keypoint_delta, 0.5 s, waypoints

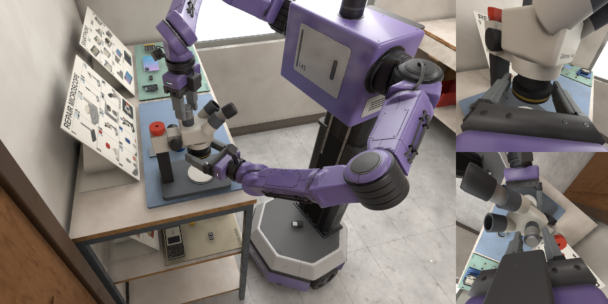R -112 486 662, 1 100 0, -50 0 -86, 43. L -89 638 667, -81 0 59, 59 0 81, 82. Base. Camera 1607, 0 70 72, 100 0 0

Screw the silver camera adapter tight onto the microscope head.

R500500499423501491576499511 L500500500
